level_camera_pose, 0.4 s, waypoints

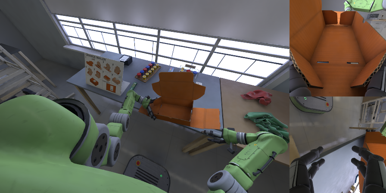R 410 649 201, -59 72 37, -66 -69 29, 73, tips 18 -45 147, 18 45 147, -18 45 146, -18 -45 147. L 118 680 404, 90 22 -38, -39 0 -92, 126, tips 18 93 134, 18 -94 134, -18 -90 136, -18 91 135. Base. Camera 1491, 0 79 62, 100 0 0
R603662300441572537434431529073t500500500i500500500m500500500r500500500 L530670351590522462461500408126t500500500i500500500m500500500r500500500 B500500500

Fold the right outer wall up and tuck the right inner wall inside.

R591653314437570533433429523073t500499500 Li500499500
